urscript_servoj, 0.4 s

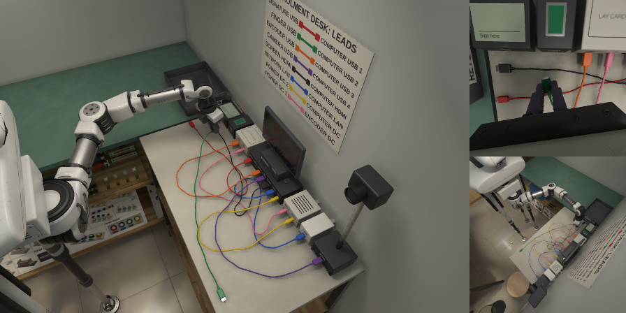R joints -68 96 85 80 -91 -86 -27, 802 282 60, 17 4 -98, 25 -97 1, 16. Torso joints 540. Base. Camera 444 -601 976, 30 59 -75, 89 -45 1
servoj([-1.1844, 1.6786, 1.4902, 1.3968, -1.5886, -1.5096, -0.4754])
rq_move(218)
set_torso([0.540])
set_base([0.000, 0.000, 0.0000])

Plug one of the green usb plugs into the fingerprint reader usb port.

servoj([-1.1146, 1.6385, 1.5154, 1.2868, -1.5852, -1.4701, -0.1963])
rq_move(255)
set_base([0.000, 0.000, -0.0001])
